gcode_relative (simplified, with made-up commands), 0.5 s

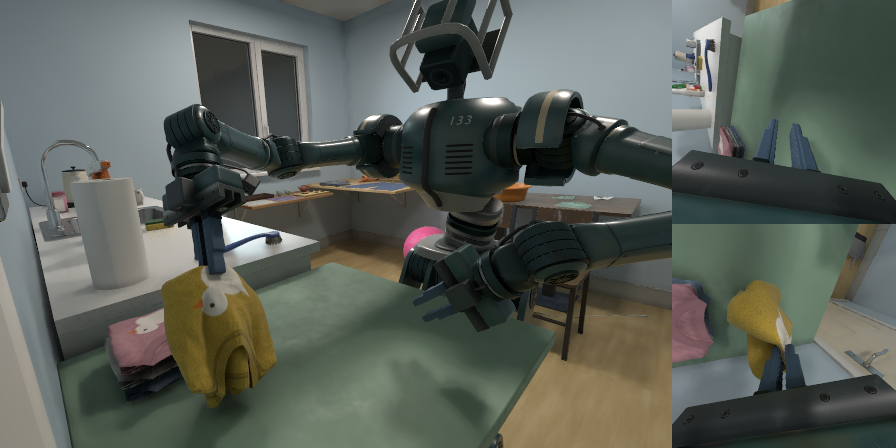R 654 -10 1039, 19 48 -86, -40 83 38, 6. L 371 135 920, 1 -79 -62, -6 61 -79, 18. Base. Camera 809 397 1182, -66 -71 -23, -72 69 -5

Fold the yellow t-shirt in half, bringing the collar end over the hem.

T1 G91 G1 X23.9 Y-29.6 Z-2.7 A0.0 B0.2 C-12.8 S7.4
